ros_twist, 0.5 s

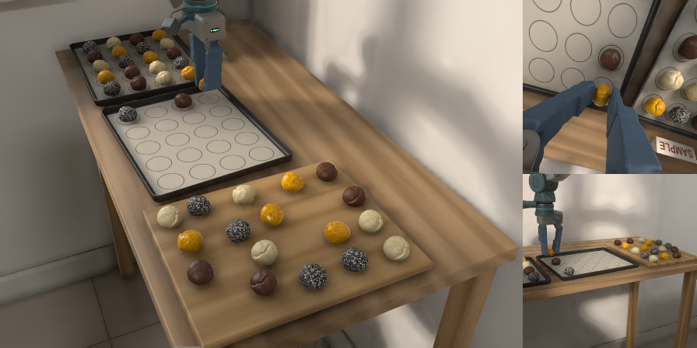R 674 387 41, -1 0 -100, -8 100 0, 25. Camera 353 -584 555, 34 73 -59, 91 -42 0

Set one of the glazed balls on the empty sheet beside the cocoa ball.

twist: {linear: {x: 0.001, y: 0.001, z: -0.032}, angular: {x: -0.01, y: 0.00, z: 0.00}}
gripper: {position: 0.038}
